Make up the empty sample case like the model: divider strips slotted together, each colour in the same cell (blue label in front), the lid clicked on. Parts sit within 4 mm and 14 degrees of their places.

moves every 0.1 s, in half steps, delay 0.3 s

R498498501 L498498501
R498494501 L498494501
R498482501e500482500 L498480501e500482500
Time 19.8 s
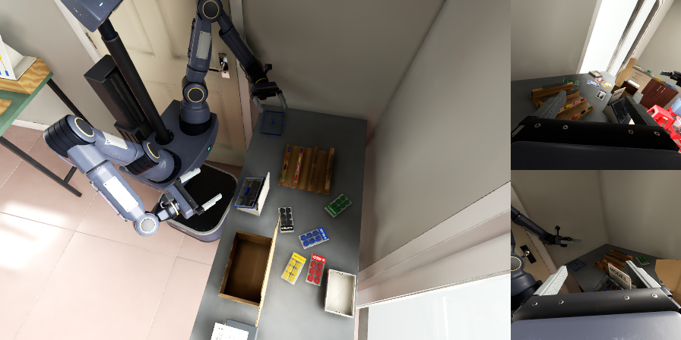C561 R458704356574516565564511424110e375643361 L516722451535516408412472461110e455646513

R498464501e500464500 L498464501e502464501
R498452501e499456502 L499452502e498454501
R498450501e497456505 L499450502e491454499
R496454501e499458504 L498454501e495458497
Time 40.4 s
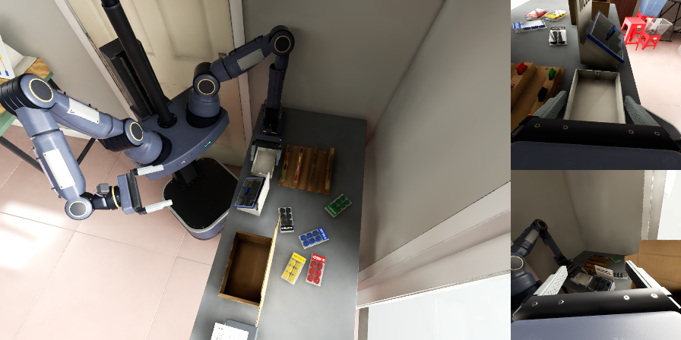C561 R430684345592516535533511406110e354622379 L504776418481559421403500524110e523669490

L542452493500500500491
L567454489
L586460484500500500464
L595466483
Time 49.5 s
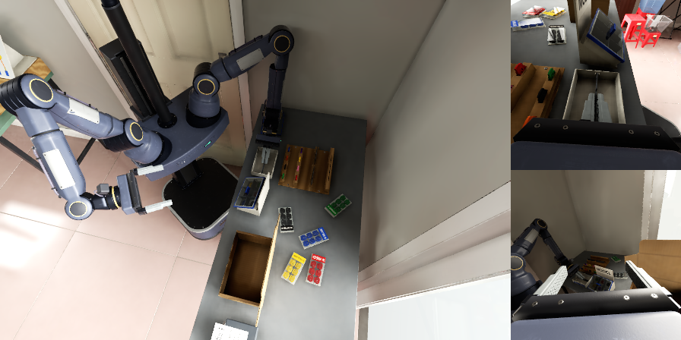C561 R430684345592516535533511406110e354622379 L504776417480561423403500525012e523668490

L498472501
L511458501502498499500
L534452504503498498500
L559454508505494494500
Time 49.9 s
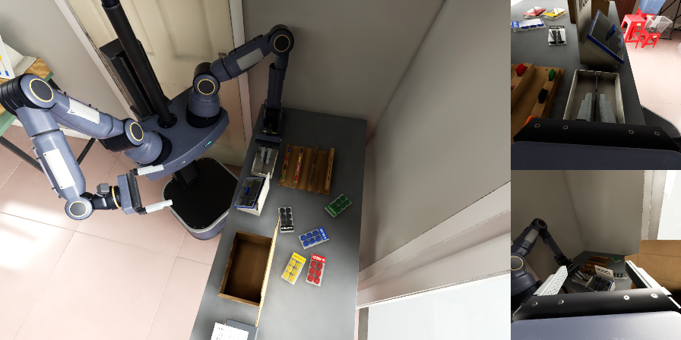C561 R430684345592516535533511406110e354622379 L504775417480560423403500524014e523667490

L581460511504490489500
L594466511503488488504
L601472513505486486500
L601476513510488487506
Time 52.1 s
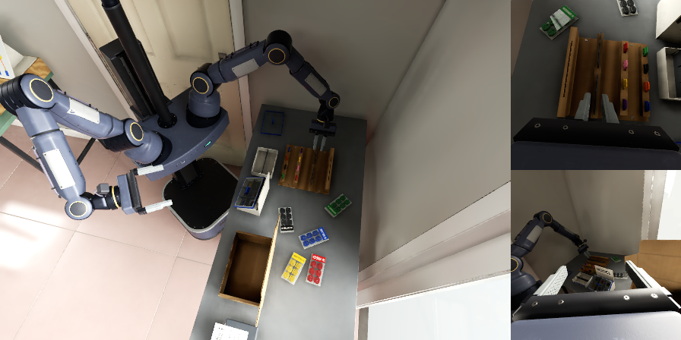C561 R430684345592516535533511406110e354622379 L566764426488587452403499524020e519658465

L500528503
L498516501
hold
hold
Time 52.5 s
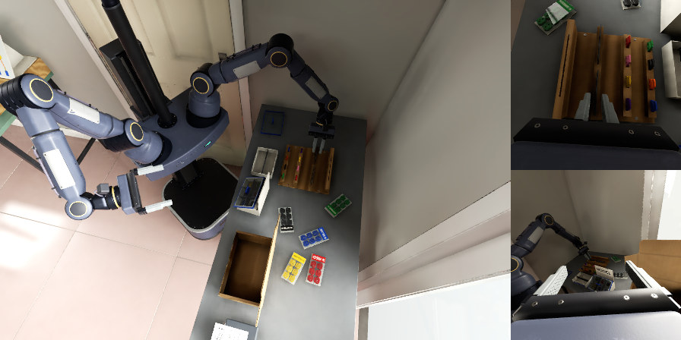C561 R430684345592516535533511406110e354622379 L566770426488586451403500525020e520661466

L498498501500500500480
hold
hold
hold
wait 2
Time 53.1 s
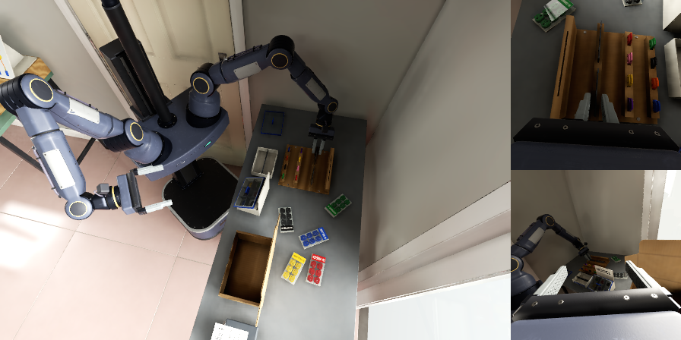C561 R430684345592516535533511406110e354622379 L566772426487586451403500525020e521663465

hold
hold
L496476501502494499500
L490454503502488499500
L479440506500478500500
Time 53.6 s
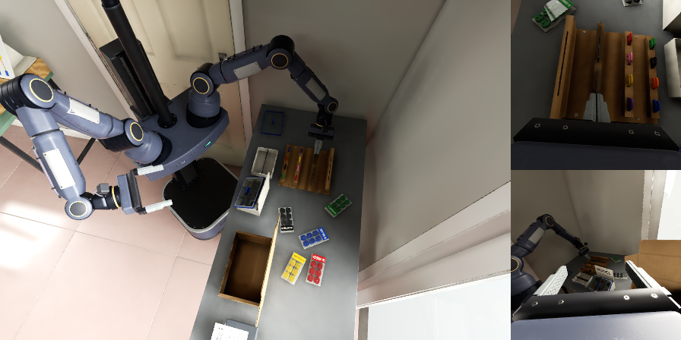C561 R430684345592516535533511406110e354622379 L566772426487586451403500525001e521663465

L472440509501468502500
L464438510503462500500
L460442510503462500500
L456448508503464500500
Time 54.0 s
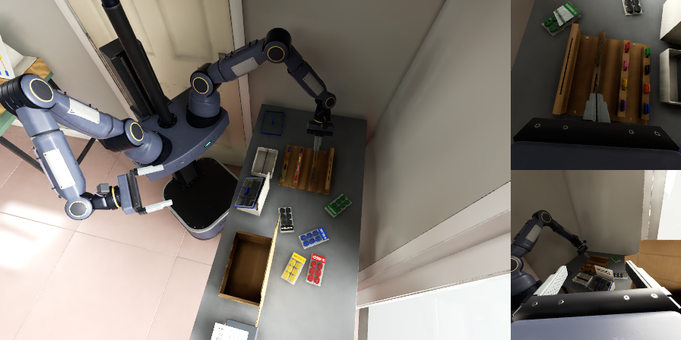C561 R430684345592516535533511406110e354622379 L564764427493587451401500515001e517655467

L452452506503464500500
L445460504501462502500
L440468503501462502500
L436480501503464500500
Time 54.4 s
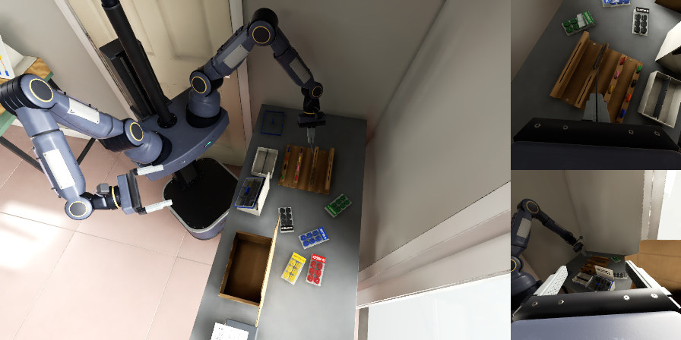C561 R430684345592516535533511406110e354622379 L556751429506588452401500487001e504639470

L433490498503464500500
L432502497501462502500
L434512495501462502500
L435520494501464502500
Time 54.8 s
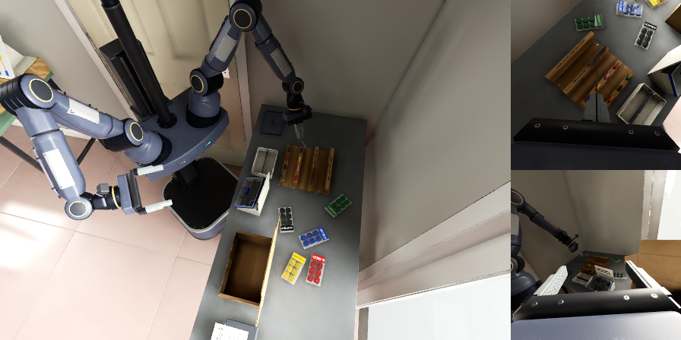C561 R430684345592516535533511406110e354622379 L543744429519588457409500459001e491628473

L436526496502464503500
L440532498502464503500
L441536495501462502500
L445536494501464502500
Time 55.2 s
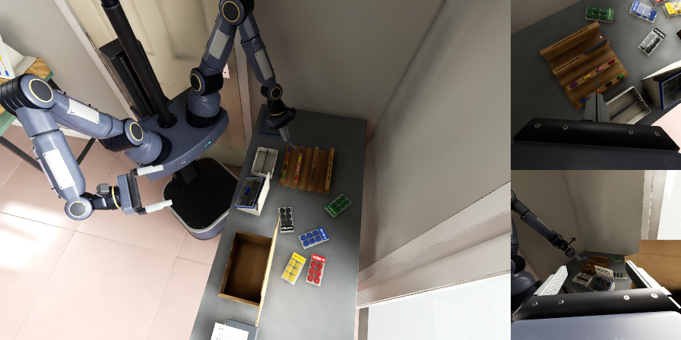C561 R430684345592516535533512406110e354622379 L528747428530589465424500435001e485625475

L445540494501464502500
L446544496501462502500
L451546495500464500500
L460540498500470500500
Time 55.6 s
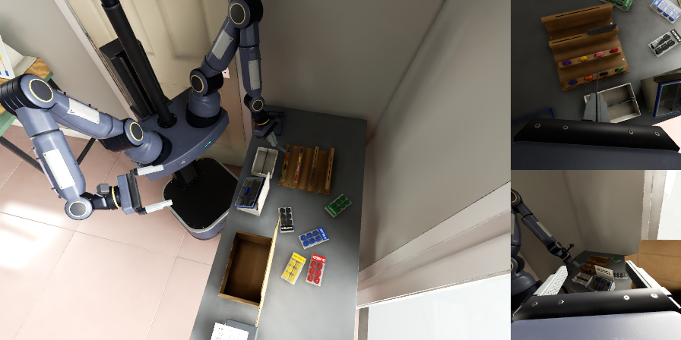C561 R430684345592516535533511406110e354622379 L515754427537590476446500416001e493630472

L470534500501476502500
L483518501501486502500
hold
hold
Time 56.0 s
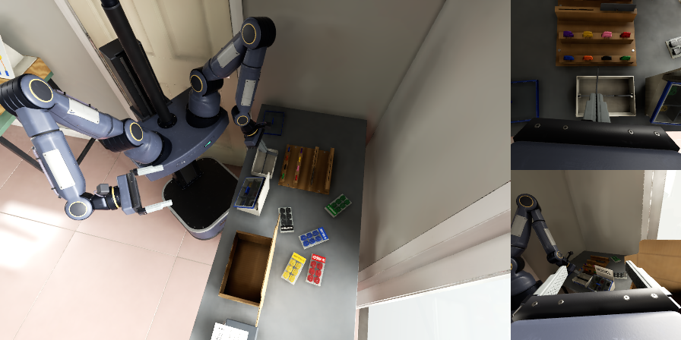C561 R430684345592516535533512406110e354622379 L505764426541590487470500405001e502640457

hold
hold
hold
hold
L500502503497500500500
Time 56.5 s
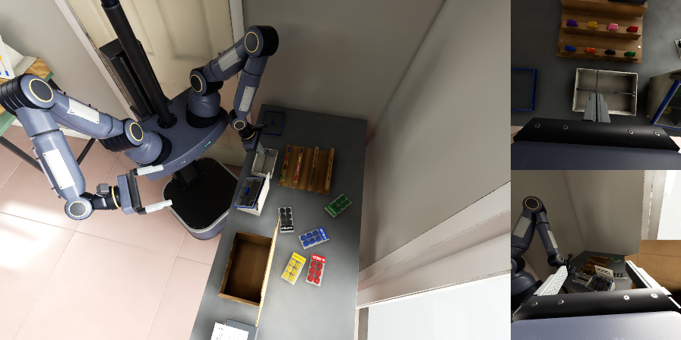C561 R430684345592516535533512406110e354622379 L503766426541591490476501403001e504642453

L501506502
L501510502
L501510502
L500510500
L500510500
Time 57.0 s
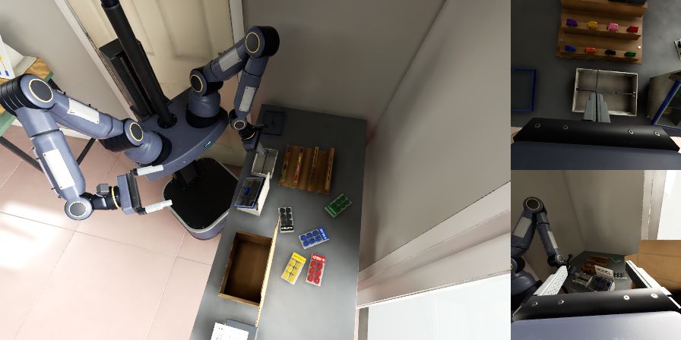C561 R430684345592516535533511406110e354622379 L503767426541590489476499403001e505643453

L501510502
L502510503
L501510502499500498500
L498508501498500494500
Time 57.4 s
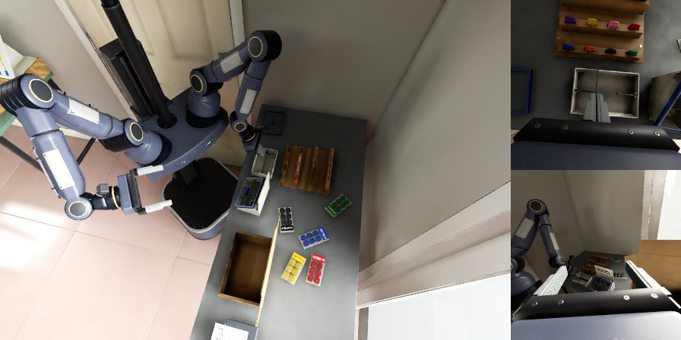C561 R430684345592516535533512406110e354622379 L503770425541590489475499403001e507646452

L498508501498500491500
L497508502497500490500
L497508502497500490500
L498510501
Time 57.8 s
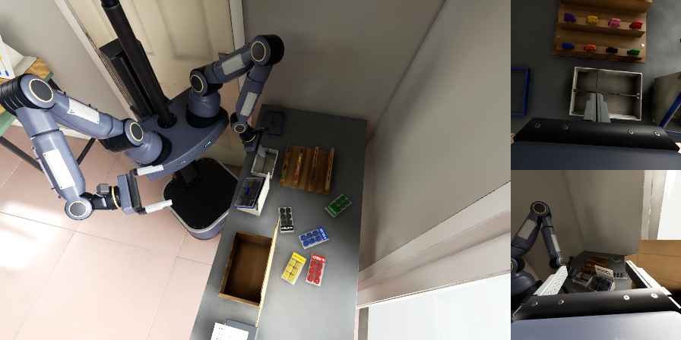C561 R430684345592516535533511406110e354622379 L504772425543590489476499403001e509649450

L498510501e514524499
L498510501e519524508
L498510501e516520505
L498508501
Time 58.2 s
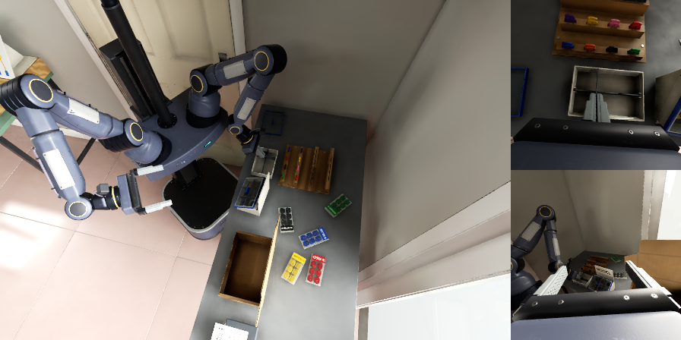C561 R430684345592516535533512406110e354622379 L504774425548587487475499403001e511655445

L500506503
L500504503e509512506
L498502501e510512510
L498502501
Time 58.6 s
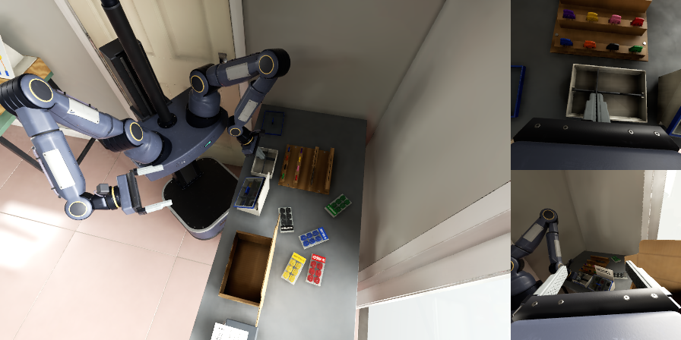C561 R430684345592516535533511406110e354622379 L503776425548587487476499403001e514659446

hold
hold
L498502501500500500513
hold
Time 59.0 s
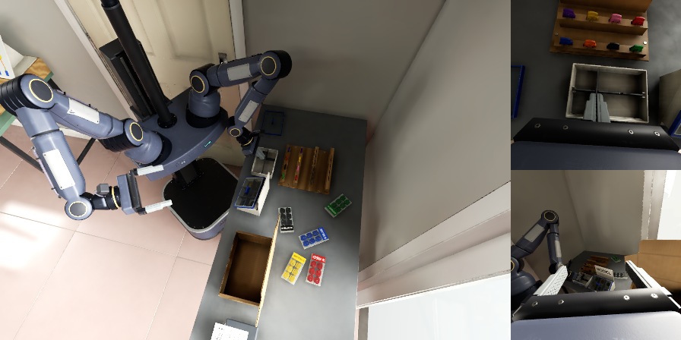C561 R430684345592516535533512406110e354622379 L503777426549586487476500403001e516661447

hold
hold
L500492503
L500476503
L504462499500506500500
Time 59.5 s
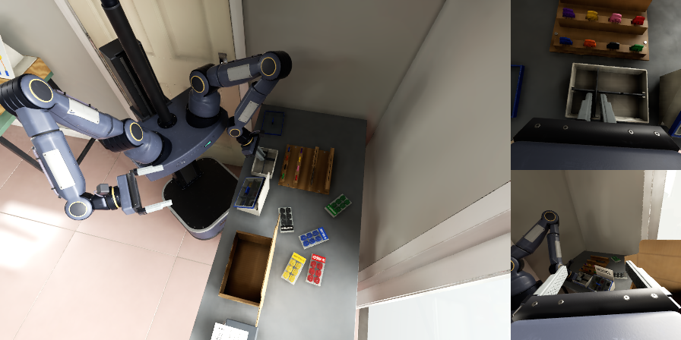C561 R430684345592516535533512406110e354622379 L503777425549586487476500403014e516662447

L517454492500518500500
L530454487499526498500
L537458486499532498500
L541460484499534498500
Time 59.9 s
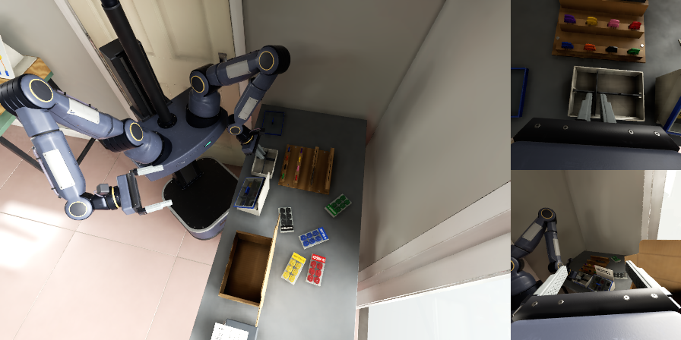C561 R430684345592516535533511406110e354622379 L504773425549586487474500403014e513656450

L544462482499536498500
L545464480499536498503
L544466482499534498500
L544466482499534498500
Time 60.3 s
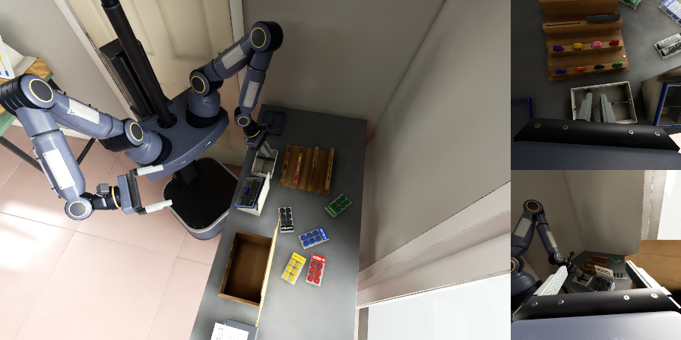C561 R430684345592516535533512406110e354622379 L512763422545586475452500412014e507643463

L545470480499536498500
L547472479497536500500
L549476478497534500500
L550478480499536498503
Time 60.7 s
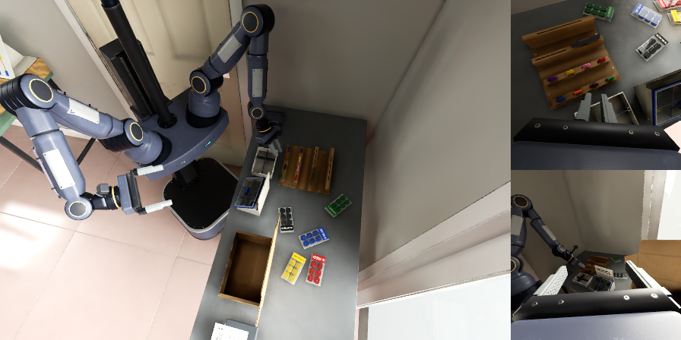C561 R430684345592516535533511406110e354622379 L522756417538585464431500428017e500636473

L550482480499536498500
L550486480497536500500
L550492480497534500500
L551498478499534498500
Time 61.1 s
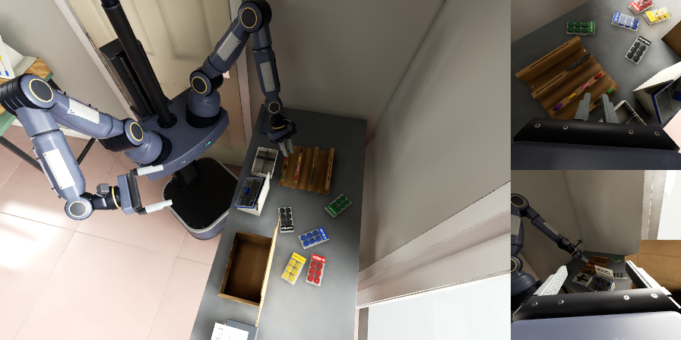C561 R430684345592516535533512406110e354622379 L533751412527585454414500450020e499634476

L550506477499536498500
L547516479497536500500
L544524482497536500500
L539532482497534500500
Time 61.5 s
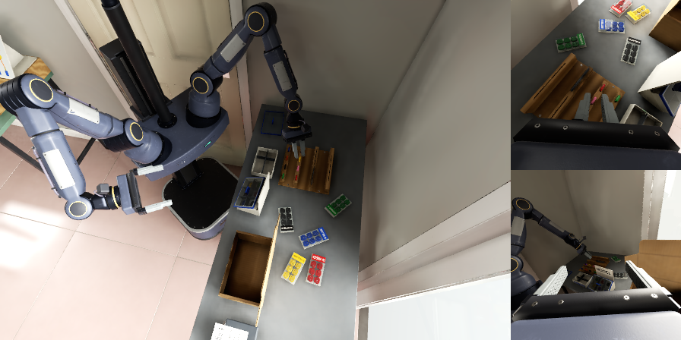C561 R430684345592516535533511406110e354622379 L544749407514584447403500475020e505639477

L535540483497534500500e550570492
L527542487497534500500
L520540490499528498500
L511528494499520498500
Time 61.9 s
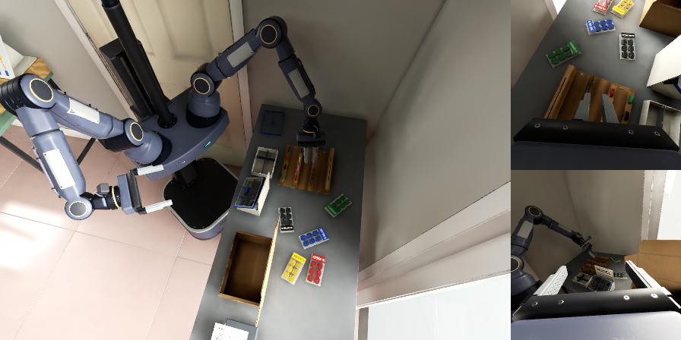C561 R430684345592516535533511406110e354622379 L554755403499583445400500502020e515651475

L503512498
hold
L498498501
hold
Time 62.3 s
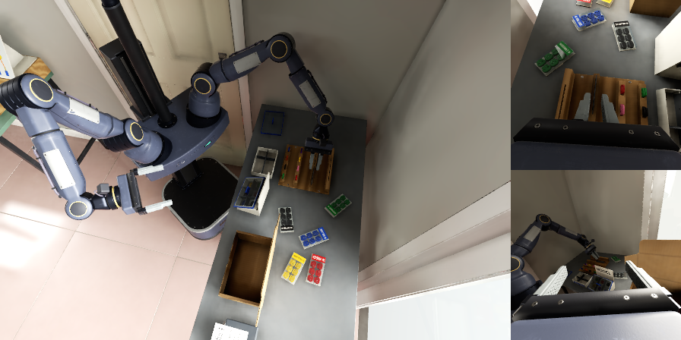C561 R430684345592516535533511406110e354622379 L559763400487583445403500523020e522664473

hold
hold
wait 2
L499516498500502500500
L500532497
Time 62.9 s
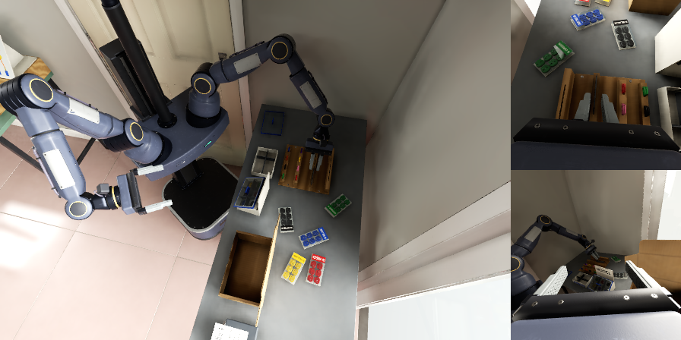C561 R430684345592516535533511406110e354622379 L559764400487582445403500524020e523664473

L502536499502500499500
L500530500502500499500
L497516500
L498504501
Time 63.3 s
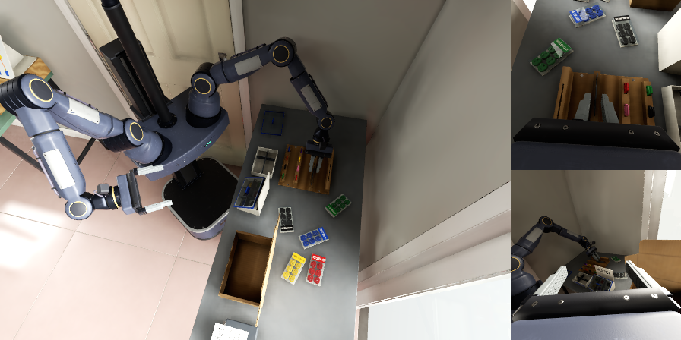C561 R430684345592516535533512406110e354622379 L559768400486583445403500524020e524667472

hold
L498498501500500500480
hold
hold
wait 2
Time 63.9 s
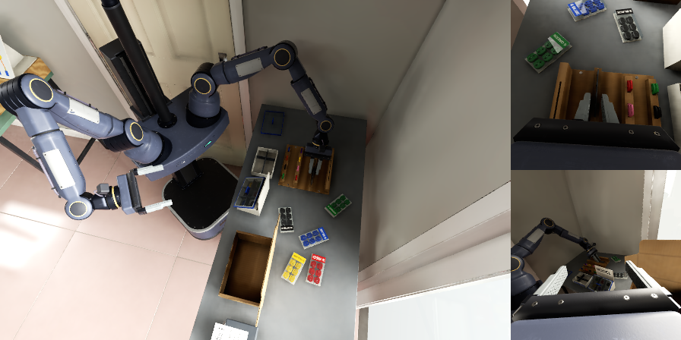C561 R430684345592516535533511406110e354622379 L559772399486583446403500525020e525670471

hold
hold
hold
L497478500500496500500
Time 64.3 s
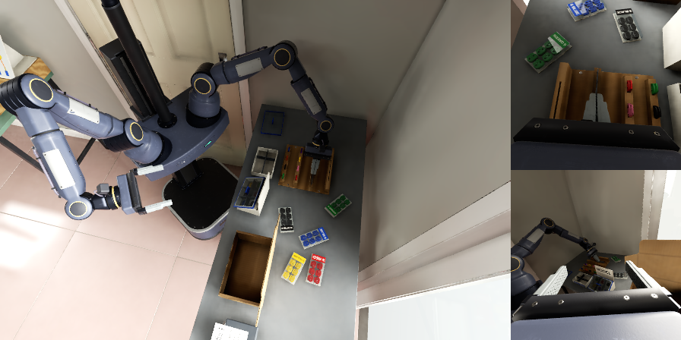C561 R430684345592516535533511406110e354622379 L559772400486583446403500525001e525670471

L493460500500490500500
L481452505502478499500
L470456507502468499500
L462460509502464499500
L456468511501462502500
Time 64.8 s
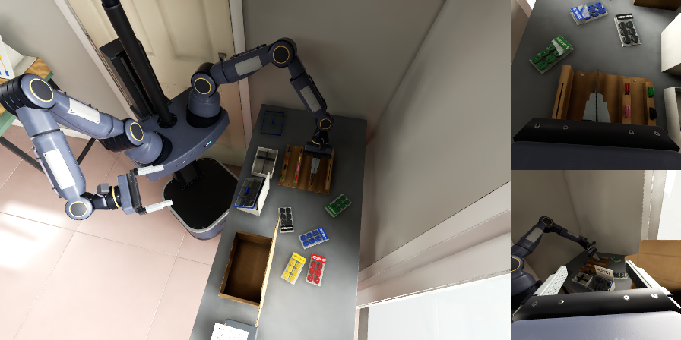C561 R430684345592516535533511406110e354622379 L559767399488583446402500521001e523666471

L451476512501464502500
L451482512503464500500
L449486512503464500500
L446490511503464500500
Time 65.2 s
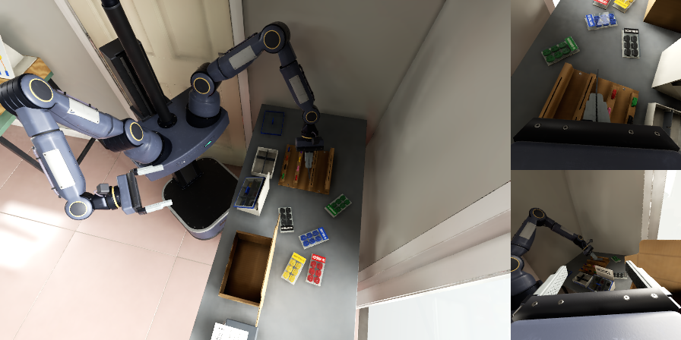C561 R430684345592516535533511406110e354622379 L551759401503584445400500494001e515652474

L447496513503464500500
L447498513501464502500
L445500514501462502500
L445502514503462500500
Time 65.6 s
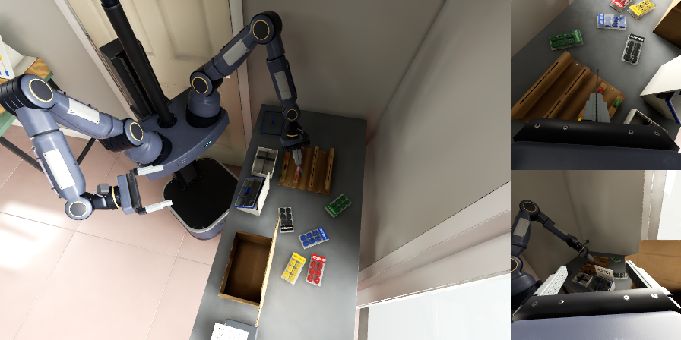C561 R430684345592516535533511406110e354622379 L540756404518585450406500467001e507642472

L447506516503464500500e476486463
L447508516501464502500
L444510515502462503500
L445512514502464503500
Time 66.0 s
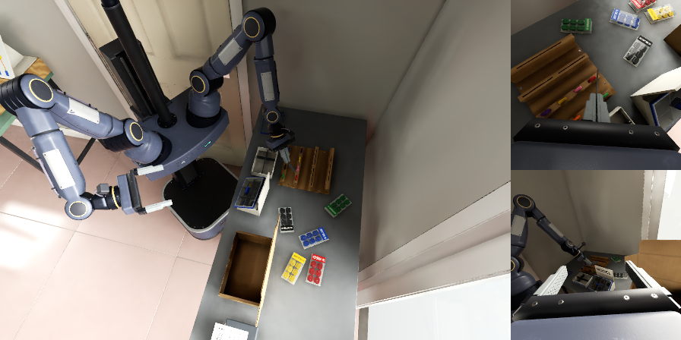C561 R430684345592516535533511406110e354622379 L528756407531585458419500441001e501637467

L447516516501464502500
L448518517501462502500
L447522516501462502500
L451524515501466502500
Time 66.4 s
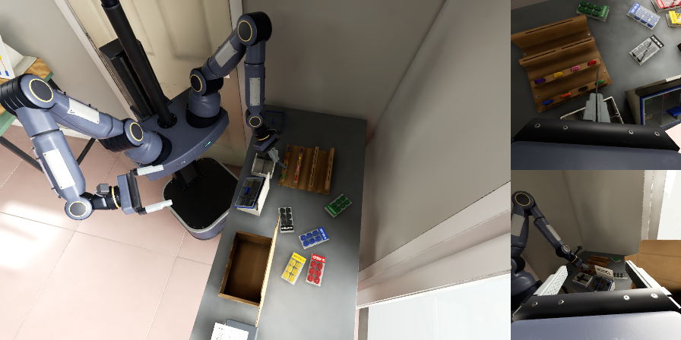C561 R430684345592516535533512406110e354622379 L517758410539587469438500421001e498636459

L460524513501468502500
L467524510501474502500
L482514506500486500500
L492504503
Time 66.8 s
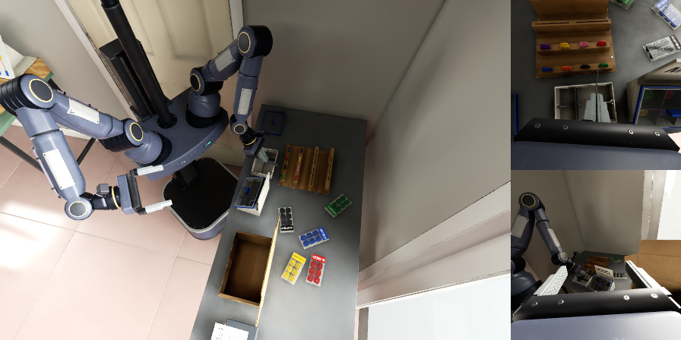C561 R430684345592516535533512406110e354622379 L505763413545587482463500407001e499640448

L500500503500500500500
hold
hold
hold
